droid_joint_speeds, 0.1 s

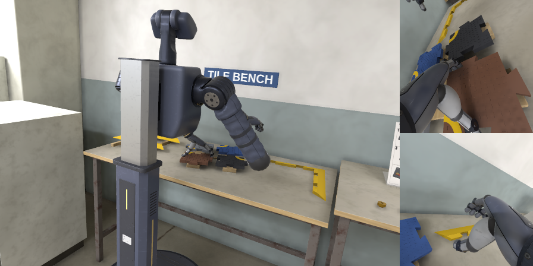R joints 24 28 -34 121 -15 -86 70, 575 -200 183, 50 2 -87, 76 -48 43, 70, tips 15 4 124, 21 89 125, 4 89 126, -12 89 121, -28 91 108. L joints 65 39 -104 117 33 -42 46, 400 28 22, -3 -4 -100, -60 80 -1, 96, tips 15 36 106, 21 -125 111, 4 -125 113, -13 -127 108, -28 -118 91. Torso joints 687. Base. Camera -860 -682 530, 85 48 -24, 50 -86 6

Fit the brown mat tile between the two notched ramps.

[0.00, 0.00, 0.00, 0.00, 0.00, 0.00, 0.00, 0.27, 0.000, 0.000, 0.000, 0.000, 0.000, 0.000, 0.000, 0.000, 0.000, 0.000, 0.000, 0.000, 0.000, 0.000, 0.000, 0.00, 0.00, 0.00, 0.00, 0.00, 0.00, 0.00, 0.00, 0.000, 0.000, 0.000, 0.000, 0.017, 0.014, 0.000, 0.016, 0.010, 0.000, 0.000, 0.000, 0.000, 0.000, 0.000, 0.000, 0.000, 0.000, 0.00]
